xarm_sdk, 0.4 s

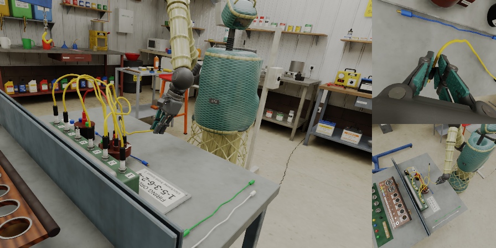R 678 -86 101, 15 -32 -94, -42 -88 23, 12. Base. Camera 1486 367 467, -87 -36 -34, -41 91 11
arm.set_servo_cartesian([678.3, -85.8, 100.6, 166.0, -15.2, -22.0])
arm.set_gripper_position(92)
base.move(0.0, 0.0, 0.0)

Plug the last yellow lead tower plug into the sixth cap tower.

arm.set_servo_cartesian([709.2, -106.7, 122.5, 166.6, -35.2, -10.6])
arm.set_gripper_position(0)
base.move(0.1, 0.0, 0.0)
